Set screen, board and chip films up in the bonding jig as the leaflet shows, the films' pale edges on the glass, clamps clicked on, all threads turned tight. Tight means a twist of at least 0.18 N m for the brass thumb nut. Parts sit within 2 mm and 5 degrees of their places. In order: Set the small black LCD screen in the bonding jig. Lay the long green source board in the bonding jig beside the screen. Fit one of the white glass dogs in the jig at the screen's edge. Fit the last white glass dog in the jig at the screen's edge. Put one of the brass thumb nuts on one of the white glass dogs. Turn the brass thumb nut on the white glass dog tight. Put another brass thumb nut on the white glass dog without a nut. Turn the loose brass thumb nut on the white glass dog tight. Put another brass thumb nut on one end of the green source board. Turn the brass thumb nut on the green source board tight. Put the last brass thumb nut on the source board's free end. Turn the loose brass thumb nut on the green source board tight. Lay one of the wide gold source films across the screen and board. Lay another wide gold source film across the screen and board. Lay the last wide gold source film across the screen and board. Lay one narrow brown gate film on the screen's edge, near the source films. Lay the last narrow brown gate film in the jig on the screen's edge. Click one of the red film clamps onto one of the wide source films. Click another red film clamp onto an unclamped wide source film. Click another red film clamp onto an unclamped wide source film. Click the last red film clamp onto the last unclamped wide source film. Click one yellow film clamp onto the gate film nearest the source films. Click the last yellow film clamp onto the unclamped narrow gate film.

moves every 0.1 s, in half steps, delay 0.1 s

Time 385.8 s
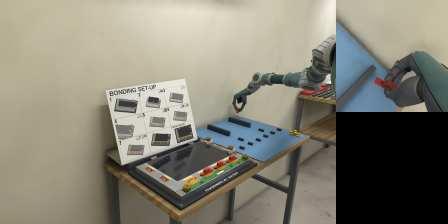C517 R610618654502600500419501559007t515538624i523559625m506560625r490543556l478541551e670556573

R447496391498502500500
R447498393498504502500
R449500393
R449500393500504500500
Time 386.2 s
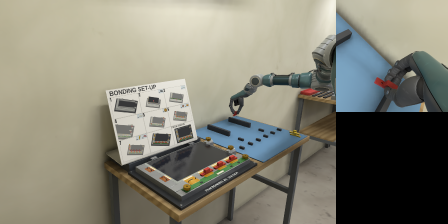C517 R599617633501600500420501561007t515538624i523559625m506560625r490543556l478541551e681556569

R449500393500504500500
R449500395498504500500
R451500395498504500500
R451498395
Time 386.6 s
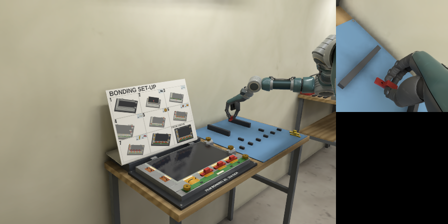C517 R588617611501600500422501563007t515538624i523559625m506560625r490543556l478541551e683560564

R451500393500502500500
R449500395500504500500
R449500395e466530494
R451498395498504500500e460528496
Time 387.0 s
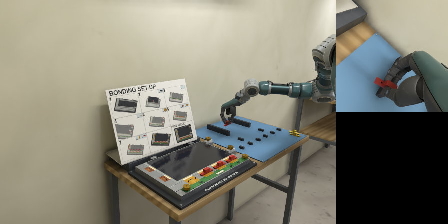C517 R578617589501600500424501565007t515538624i523559625m506560625r490543556l478541551e680567562

R451500395
R451500395500504500500
R451500395
R451498395500502500500
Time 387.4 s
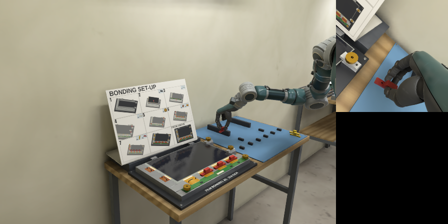C517 R567617568501600500426501567007t515538624i523559625m506560625r490543556l478541551e670574560

R451500395498502500500
R451500395498504500500
R451500395
R451500395500502500500
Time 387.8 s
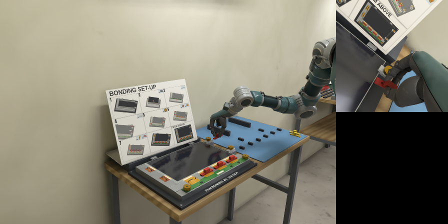C517 R557617546501600499427501568007t515538624i523559625m506560625r490543556l478541551e655584554

R453500395500504500500e421538447
R453500395e420534441
R453498395500504500500e424528435
R453498395
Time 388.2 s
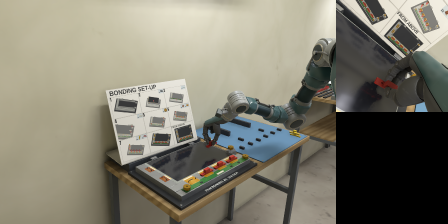C517 R546618524501600500428501570007t515538624i523559625m506560625r490543556l478541551e638592543

R453498395500504500500
R453500395
R453500395498502502500
R454500397498504502500
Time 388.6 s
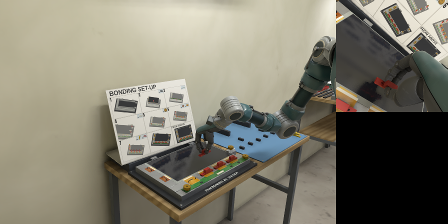C517 R536618503501600500430501572007t515538624i523559625m506560625r490543556l478541551e622596527

R454498397e435492422
R454500397500504500500
R456506401
R462514412500502500500
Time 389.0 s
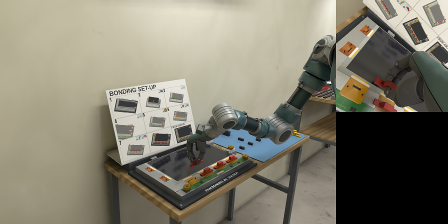C517 R526618481501600500432501574007t515538624i523559625m506560625r490543556l478541551e609595510

R476526441
R490530471
R498518492
hold
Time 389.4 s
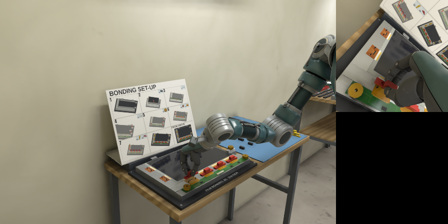C517 R521623471501600500433501574007t515538624i523559625m506560625r490543556l478541551e604593499

hold
R502500498
R504502498502502502500
R508504496504502506500
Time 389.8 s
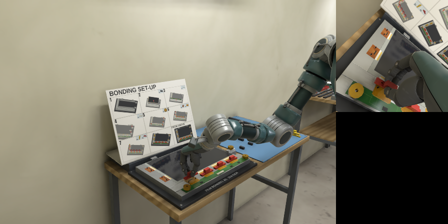C517 R521623471501600500433501574007t515538624i523559625m506560625r490543556l478541551e604593499

R512506493506500508500
R512510493506500508500
R508512496
R504512498502500502500
